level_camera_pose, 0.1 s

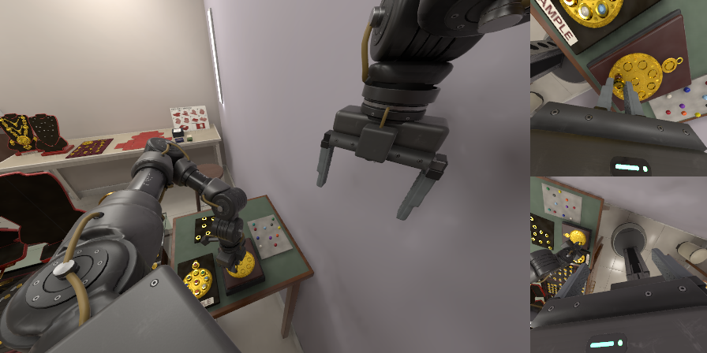R 147 177 216, 0 100 0, 78 0 -62, 110. L -110 626 347, 0 100 0, 35 0 94, 20. Base. Camera 716, 0 56 83, 100 0 0
R537544304500600500578500438110 L473656337500600500535500594020 B500500500

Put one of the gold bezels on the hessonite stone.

L472660337500600500535500594000
